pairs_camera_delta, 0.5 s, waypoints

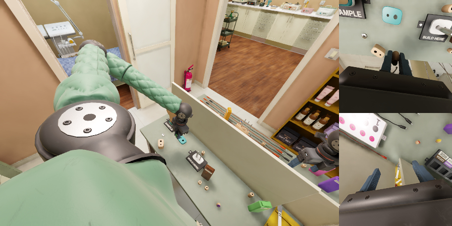R 583 238 590, 0 69 72, 99 11 -10, 84. L 49 141 840, -12 73 67, 49 63 -60, 18. Base. Head 53 46. Camera 1676, 0 -69 -72

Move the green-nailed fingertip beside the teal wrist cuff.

R: position x=+0 y=+0 z=+0 | L: position x=-1 y=+77 z=+81 rotation rx=+0.1 ry=+0.1 rz=-0.1 grip=-18 | base forward=+0 left=+0 turn_left=+0.0 | head pan=-0.1 tilt=-0.1
